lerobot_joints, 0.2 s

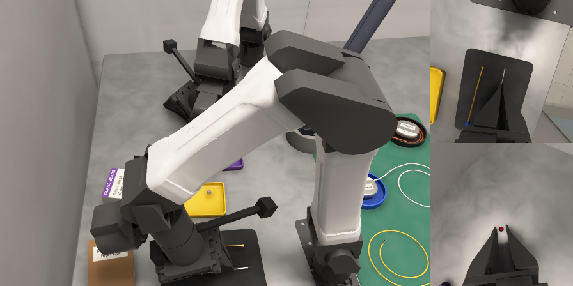R joints 62 19 124 50 125 -69, 289 -148 14, 42 -43 -80, -71 -70 1, 19. L joints 6 8 126 61 89 4, 229 278 15, -26 1 -97, 3 100 0, 2. Camera 303 583 635, -11 -68 -72, -99 16 0
{"right_j1.pos": 62.2, "right_j2.pos": 18.8, "right_j3.pos": 124.4, "right_j4.pos": 49.9, "right_j5.pos": 125.2, "right_j6.pos": -68.6, "right_grip.pos": 25, "left_j1.pos": 5.5, "left_j2.pos": 8.3, "left_j3.pos": 125.5, "left_j4.pos": 61.3, "left_j5.pos": 89.1, "left_j6.pos": 4.0, "left_grip.pos": 2}

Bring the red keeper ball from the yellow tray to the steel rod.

{"right_j1.pos": 62.0, "right_j2.pos": 18.7, "right_j3.pos": 124.3, "right_j4.pos": 49.7, "right_j5.pos": 125.2, "right_j6.pos": -68.6, "right_grip.pos": 16, "left_j1.pos": 5.5, "left_j2.pos": 8.3, "left_j3.pos": 125.5, "left_j4.pos": 61.3, "left_j5.pos": 89.1, "left_j6.pos": 4.0, "left_grip.pos": 0}
